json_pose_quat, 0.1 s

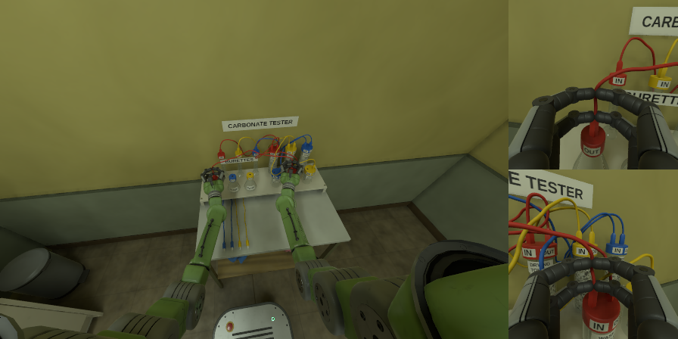R 717 -298 207, 92 -37 10, -38 -92 9, 0, tips 19 -8 131, 18 5 131, -18 7 131, -18 -7 131. L 719 125 206, 99 10 3, 10 -99 2, 0, tips 18 10 132, 18 -5 132, -18 -5 131, -18 10 131. Base. Camera 94 -9 832, 69 -9 -72, -13 -99 0
{"right": {"position": [0.717, -0.298, 0.207], "rotation": [0.175, 0.665, -0.096, 0.720], "gripper": 0.000, "thumb": [0.019, -0.008, 0.131], "index": [0.018, 0.005, 0.131], "middle": [-0.018, 0.007, 0.131], "ring": [-0.018, -0.007, 0.131]}, "left": {"position": [0.719, 0.125, 0.206], "rotation": [0.029, -0.694, -0.044, -0.719], "gripper": 0.000, "thumb": [0.018, 0.010, 0.132], "index": [0.018, -0.005, 0.132], "middle": [-0.018, -0.005, 0.131], "ring": [-0.018, 0.010, 0.131]}, "base": [0.000, 0.000, 0.000]}

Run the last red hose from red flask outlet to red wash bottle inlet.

{"right": {"position": [0.717, -0.298, 0.198], "rotation": [0.179, 0.675, -0.098, 0.709], "thumb": [0.019, 0.008, 0.119], "index": [0.018, -0.020, 0.110], "middle": [-0.018, -0.019, 0.111], "ring": [-0.018, 0.018, 0.111]}, "left": {"position": [0.717, 0.124, 0.196], "rotation": [0.033, -0.705, -0.039, -0.708], "thumb": [0.018, -0.009, 0.118], "index": [0.018, 0.021, 0.110], "middle": [-0.018, 0.020, 0.110], "ring": [-0.018, -0.016, 0.112]}}
